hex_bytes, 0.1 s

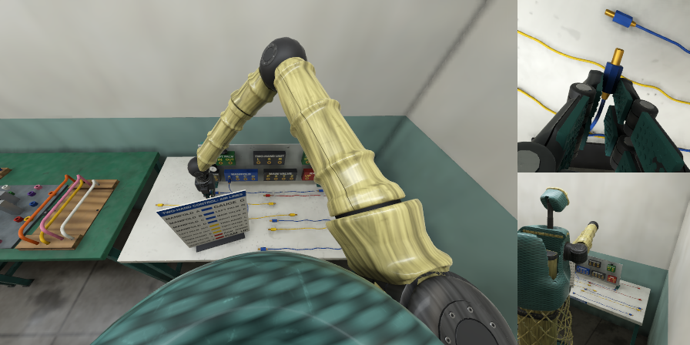R -249 751 501, -1 100 7, 99 0 12, 14. Base. Head -16 49. Camera 874, 0 75 66, 100 0 0

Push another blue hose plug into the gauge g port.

83E82682B80981C861FFB800800800800800
